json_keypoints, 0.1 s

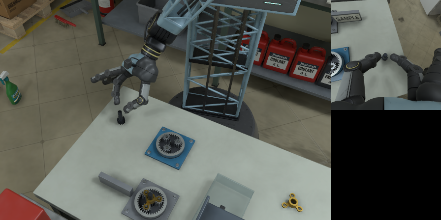R 549 -277 87, 58 -37 -73, -49 -87 5, 24, tips 0 -25 175, 30 124 157, 0 22 177, -30 123 158. Camera 1208 16 903, -62 -14 -77, -23 97 0
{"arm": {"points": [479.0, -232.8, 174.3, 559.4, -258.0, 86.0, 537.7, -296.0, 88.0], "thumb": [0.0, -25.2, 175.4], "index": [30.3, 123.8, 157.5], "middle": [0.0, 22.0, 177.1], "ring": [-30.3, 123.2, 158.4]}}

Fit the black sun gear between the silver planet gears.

{"arm": {"points": [488.6, -237.7, 155.1, 567.6, -265.3, 67.0, 548.6, -298.6, 68.8], "thumb": [0.0, -21.2, 174.4], "index": [30.3, 124.7, 157.8], "middle": [0.0, 17.0, 176.1], "ring": [-30.3, 124.9, 156.7]}}
